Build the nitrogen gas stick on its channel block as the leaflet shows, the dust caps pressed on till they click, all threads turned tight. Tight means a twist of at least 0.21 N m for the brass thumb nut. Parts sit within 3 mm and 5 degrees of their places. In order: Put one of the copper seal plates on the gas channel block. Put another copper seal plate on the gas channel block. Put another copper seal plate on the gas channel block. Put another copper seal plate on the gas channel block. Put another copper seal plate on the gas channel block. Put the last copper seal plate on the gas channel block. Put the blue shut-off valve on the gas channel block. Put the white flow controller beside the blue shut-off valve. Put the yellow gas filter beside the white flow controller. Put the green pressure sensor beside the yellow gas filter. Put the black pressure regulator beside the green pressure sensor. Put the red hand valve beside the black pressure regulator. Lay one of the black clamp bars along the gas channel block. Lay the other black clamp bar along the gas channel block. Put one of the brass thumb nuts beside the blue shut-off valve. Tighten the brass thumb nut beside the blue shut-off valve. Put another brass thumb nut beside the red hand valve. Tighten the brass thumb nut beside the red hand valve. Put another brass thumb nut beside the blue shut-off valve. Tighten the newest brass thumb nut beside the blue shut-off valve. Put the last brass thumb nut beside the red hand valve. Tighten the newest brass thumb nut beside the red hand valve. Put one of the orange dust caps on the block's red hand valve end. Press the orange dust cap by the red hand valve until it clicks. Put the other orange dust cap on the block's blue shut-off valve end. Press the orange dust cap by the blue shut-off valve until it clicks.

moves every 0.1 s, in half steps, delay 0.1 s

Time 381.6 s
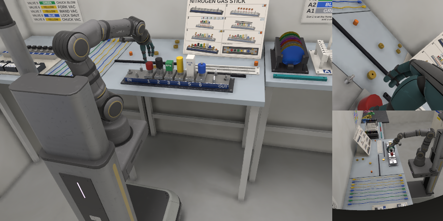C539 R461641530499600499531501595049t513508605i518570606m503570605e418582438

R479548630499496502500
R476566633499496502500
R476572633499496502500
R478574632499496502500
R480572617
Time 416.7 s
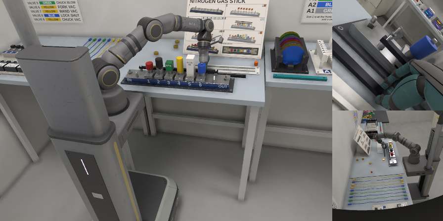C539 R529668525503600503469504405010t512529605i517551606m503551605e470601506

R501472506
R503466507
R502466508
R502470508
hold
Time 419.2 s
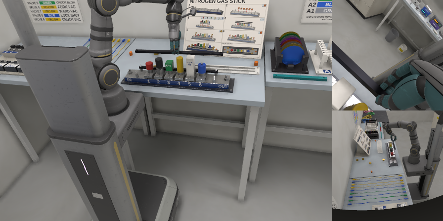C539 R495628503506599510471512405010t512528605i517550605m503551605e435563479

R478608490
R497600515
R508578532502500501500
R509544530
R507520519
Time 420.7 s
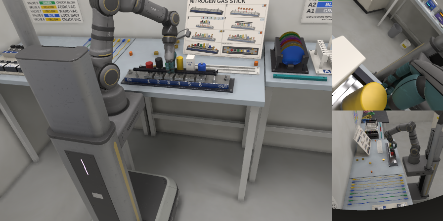C539 R490650505507599511470513405010t512528605i517550605m503551605e437564483

hold
hold
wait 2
R502500501
R503502499
R503504499502500501500
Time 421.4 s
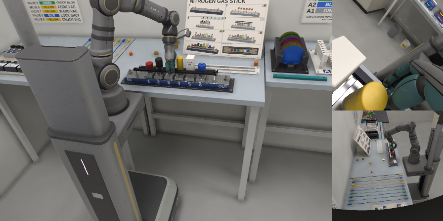C539 R490650505507599512470513405010t512528605i517550605m503551605e437564483

R503506499
R500508500
R500508500
R499508502
R502510501
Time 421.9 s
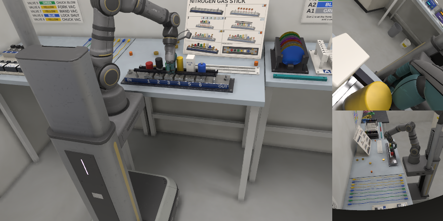C539 R490652505506599512470514406010t512528605i517550605m503551605e438565483

R502512501
R500512500
R500512500
R499510502
R502512501
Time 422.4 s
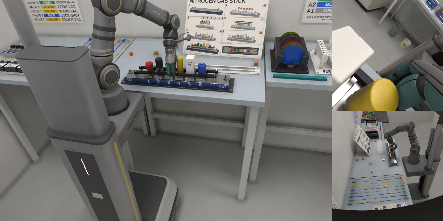C539 R490654505506599512470514405010t512528605i517550605m503551605e439565484

R500512500
R500510500
hold
hold
hold
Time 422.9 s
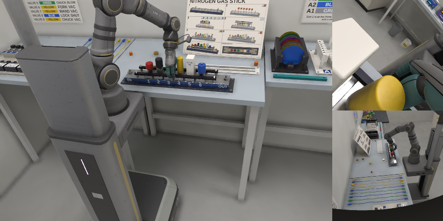C539 R490656505506599512470514406010t512528605i517550605m503551605e439565485

R502500501t500505499i500496499m500498500
Rt500501500i500500501m500500501
Rt500499500i500501500m500501500
Rt500499500i500502500m500502500
Rt500498499i500502499m500503499
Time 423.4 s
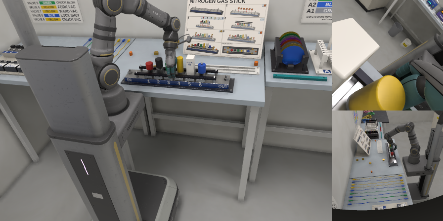C539 R490656505506599512470514405013t512526605i518551606m503552605e439565485

Rt500498500i500503500m500503500
Rt500497500m500501500
Ri500502500
Rt500499500
hold
Rt501500500
hold
R499490497
R498468489
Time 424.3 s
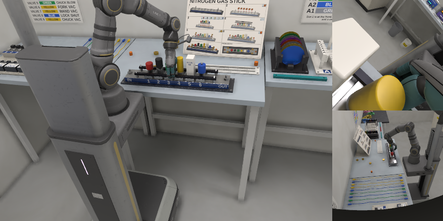C539 R490656505506599512470514405018t512523605i518555605m503554605e439565485

R488454463
R478456428
R471472406m500501500
R474486409
R481494435
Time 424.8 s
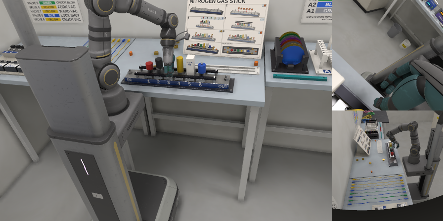C539 R488649496507599513470514406018t513523605i518555605m503554605e433562477

R490498465
Rt500501500
hold
hold
hold
hold
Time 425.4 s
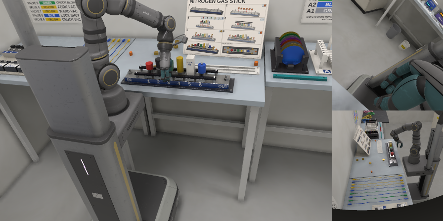C539 R485649487506599512470514406018t513524605i518555605m503555605e428561472

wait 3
R502500501t500499500i500502501m501499500
Rt500492501i500510502m501494497
Rt500480501i498522501m501483480
Rt500471499i496528498m501482465
Rt500473497i495524496m501490467
Rm501499479
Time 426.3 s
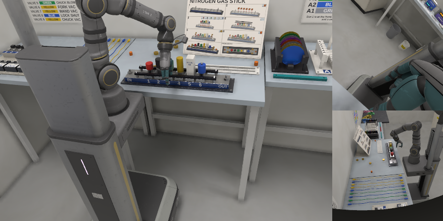C539 R485649487506599512470514405044t513502606i515580606m504536578e428561472

Rm501501491
Ri500501500m500500496
Rm500500498
hold
R502506501e500506500
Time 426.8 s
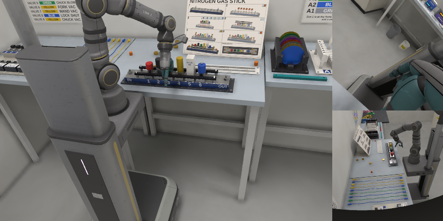C539 R485649487506599512470514405061t512490603i513589604m505537563e428561472

R502520501e500522500
R502538501e500540500
R501550503e500552500
R501550503e498552499
R501538503e498538499
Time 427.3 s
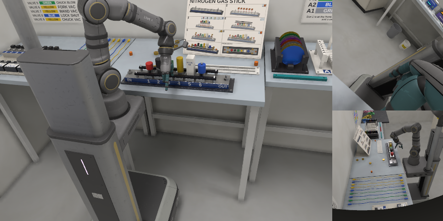C539 R485656487506599512470514405061t512490603i513589604m505537563e429569472

hold
R500506500
hold
hold
hold
R502500501
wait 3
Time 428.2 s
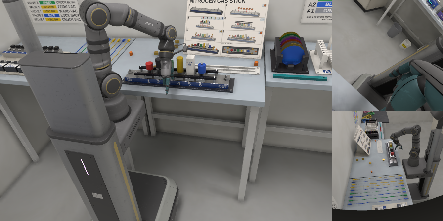C539 R485659487506599512470514405061t512490603i513589604m505537563e429571472

hold
R500494500500498500500t500502501
R500466500498484499500t500511501i500494501
R502430501497468501500t500517501i500489501
R501386503497448501500i500489501
R501362510496436502500t500511500i500488500
R494364542494428501500t500505500i500488500
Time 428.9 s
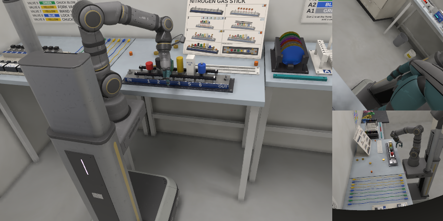C539 R485646488504599512489513401039t512506604i513577605m505537563e424571468

R487388580494424501500t500506500i500495500
R480438621496424499500i500495500
R475484646496424499500t501509499i501491499m500500499
R473522660496424499500t501500500i500498500
R474540663496424499500t501509499i501490499
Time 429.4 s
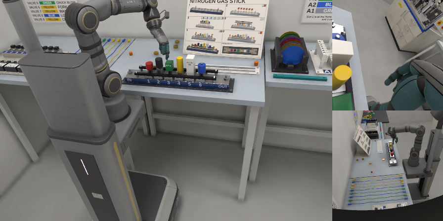C539 R481631510498600508546509412022t513515604i513563605m505537562e421571466

R477548665497422498500t499497500i499503500
R481550663497422498500t499497500
R490552664498424499500m500500501
R498552662498424499500
R510552663499424497500
